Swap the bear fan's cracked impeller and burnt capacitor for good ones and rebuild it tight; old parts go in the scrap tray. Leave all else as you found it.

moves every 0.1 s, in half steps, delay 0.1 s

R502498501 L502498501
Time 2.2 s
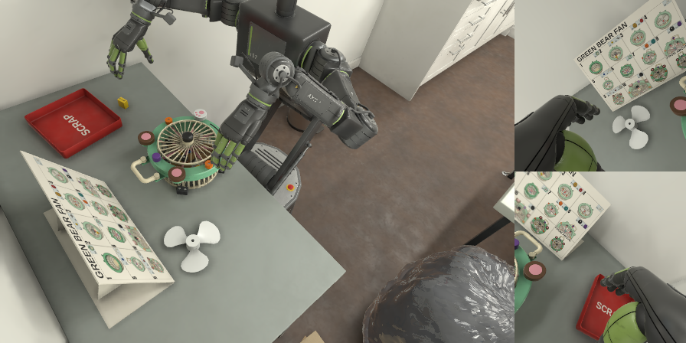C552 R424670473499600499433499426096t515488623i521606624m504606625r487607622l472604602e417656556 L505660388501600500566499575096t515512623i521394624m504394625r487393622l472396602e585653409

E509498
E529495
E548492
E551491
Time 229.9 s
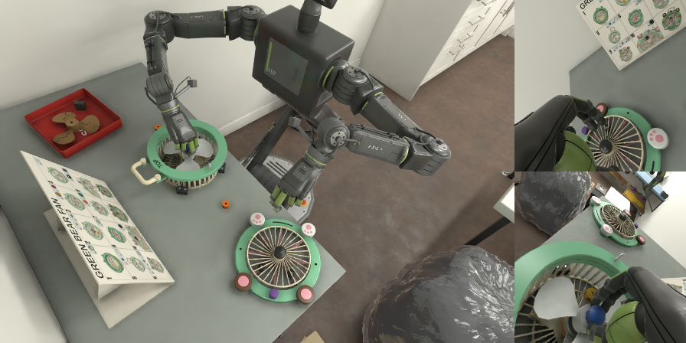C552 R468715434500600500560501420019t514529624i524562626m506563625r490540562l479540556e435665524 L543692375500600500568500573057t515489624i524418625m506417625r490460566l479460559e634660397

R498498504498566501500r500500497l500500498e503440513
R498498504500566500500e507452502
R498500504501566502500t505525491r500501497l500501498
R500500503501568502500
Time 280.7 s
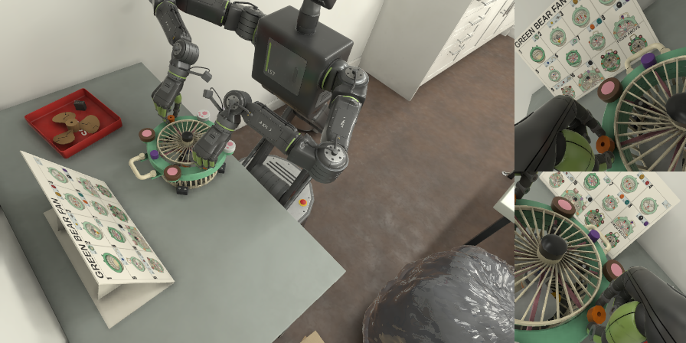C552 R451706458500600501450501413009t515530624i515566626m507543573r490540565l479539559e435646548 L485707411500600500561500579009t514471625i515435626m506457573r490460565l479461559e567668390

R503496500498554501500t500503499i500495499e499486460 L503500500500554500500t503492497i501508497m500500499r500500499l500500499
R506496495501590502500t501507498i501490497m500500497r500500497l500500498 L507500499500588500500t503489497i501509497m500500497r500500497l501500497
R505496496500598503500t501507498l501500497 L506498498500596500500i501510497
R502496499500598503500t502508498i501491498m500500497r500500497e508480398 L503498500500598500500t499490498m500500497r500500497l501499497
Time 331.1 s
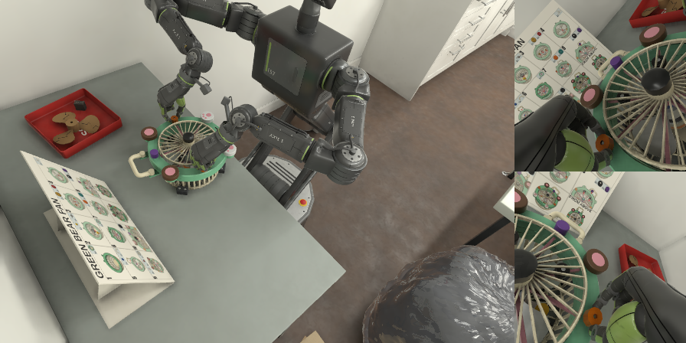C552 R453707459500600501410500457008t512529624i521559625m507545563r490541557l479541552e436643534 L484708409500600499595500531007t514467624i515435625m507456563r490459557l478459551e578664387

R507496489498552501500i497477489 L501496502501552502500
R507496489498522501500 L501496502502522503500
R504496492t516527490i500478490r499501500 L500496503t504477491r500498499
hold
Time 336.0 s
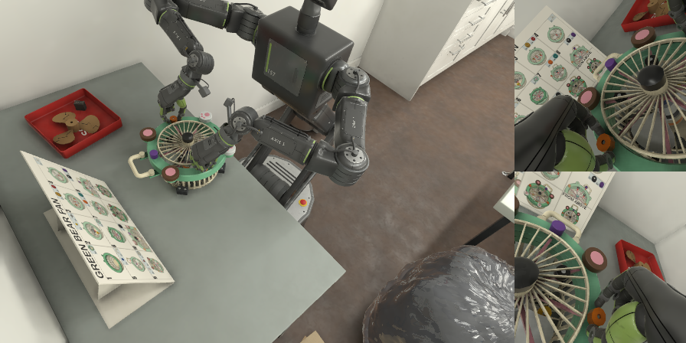C552 R453707457500600501412501453014t514527624i517567625m507545564r490543556l478542552e436643531 L485708409500600501594500535013t516472624i515432625m506455563r490457556l478458551e579664387

R500500503499408498500t501505500i498497500m499499510r500497510l501497508 L500498503500408500500t499495500i500499500
R500500500499412498500t501500500i499496500r500498508 L500500500500410500500t499495500e425492524
R500500500499438498500t500499500i500495500 L502500499499438498500t500496500
R500500500499474498500t500504499i500497499 L503498498499474498500t500497499i500504499
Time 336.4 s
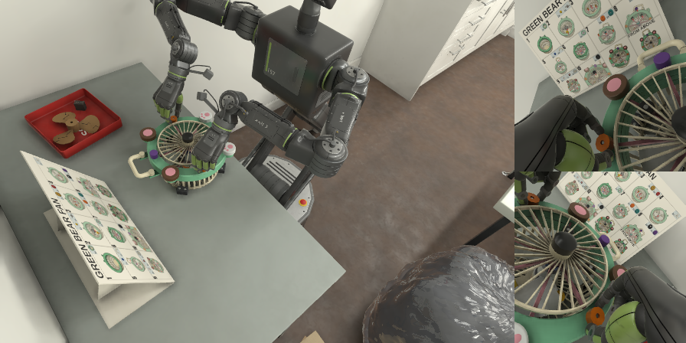C552 R453707458499600500458500409011t516528625i515564626m506543573r490540566l479539560e435647550 L484708410499600501553500585010t514469625i515431625m506457574r490460566l479461560e565663391

R503500500499492498500t501515496i502489496m500500498r500501498l500501498 L503500498499492498500t502489496i502512497m500500498r500500498l500499498
R504500499500500500500t502524493i503481493m500500497r500500497l501500497 Lt503480493i503520494m500500497r500500497l501500497
R503500500500528500500t502526491i503479492m500500497r500500497l501500497 L503498500500528500500t503476491i503521493m500500497l501500497
R503498500501566502500i503479492m500500497r500500497l501501497e497482448 L503498500500566500500m500500497r500500497l501500497
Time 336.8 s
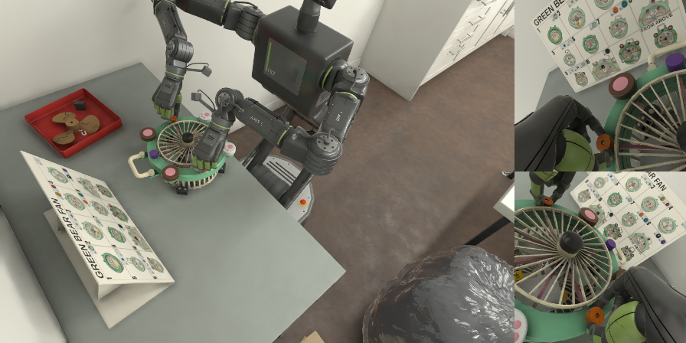C552 R453707458500600500462500407008t515530624i516562625m506544572r490540564l479539558e436648553 L484708410500600500549500587007t514468624i516434625m506457571r490460564l479461558e562662392

R504498499501588502500m500500497r500500497l501500497 L503498500500588500500t503482494i502516495m500500497r500500497
R504498499500592503500m500500497r500500497l500500498 L503498500501592502500t500490497i501509498m500500497l500500498
R502498499500566503500t505524492m500500497r500500497l500500498e505482427 L501496502500566503500t498491497i501508498m500500497r500500497l500500498e546500487
R500498500501530502500 L501496502500528503500m500500497l500500498
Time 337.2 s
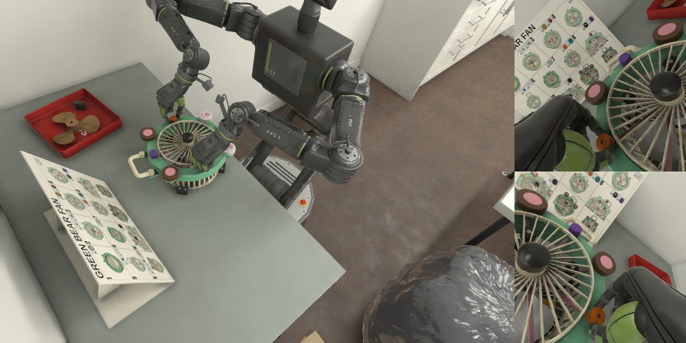C552 R453707458500600500416500445007t512531624i515562625m506544568r490540560l479539554e435645539 L484708409500600500590500543007t518467624i515434625m507456568r490460560l479461555e575664388

Rt508524492m500500497r500501498l500501498 Lt496491497i502509498m500500497r500499497l500499498
R501498502 Lt495488496i502512497m500500497l500499498
R503498500500502500500m500500497r500501498l500501498 L501496502500502500500t496485495i503515496m500499498
R503498500500528500500 L501498502500528500500t496482494i503518495r500499499l500499499
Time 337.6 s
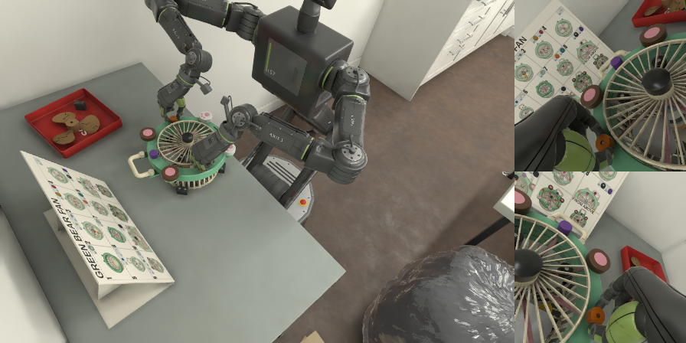C552 R453707458500600500413500451008t514530624i515562625m506544565r490541558l479541552e436643535 L484708410500600500593500537007t517467624i515434625m507456564r490459557l479460552e577663387

R502498499501564502500 L501498502500562500500t497480493i503520493m500499499
R503496498500562503500m500501499r499501499l500501499 L502496499501560502500t498479492i504521492r499499499l500499499
R503496498500530503500 L502496499501532502500r499499499
Lt496479492
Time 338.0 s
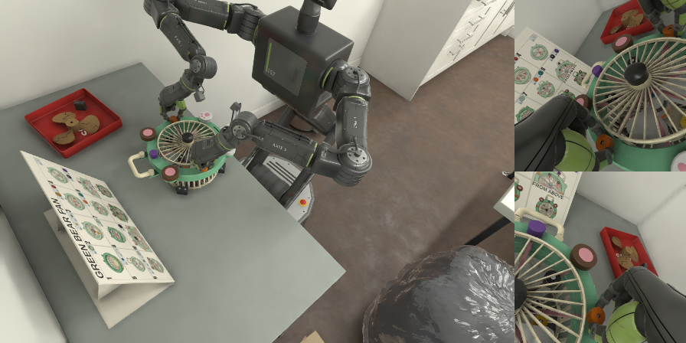C552 R453707458500600500401500484008t513531624i515563625m506544563r490542556l478542551e437643525 L484708409500600500600500504007t519467624i515435625m507455563r490458556l478459551e581664387

Lr500499499
Rt507522492i504480492r500501500 Lt495480492i503520493
Rt503511497i501490497 Lt497490497i502510497
R500496500500498500500t499500500i499500500r500499500 L501498504500498500500t500501500i501500500r500501500
Rt499498500i499502500r500499500 Lt500502500i500498500
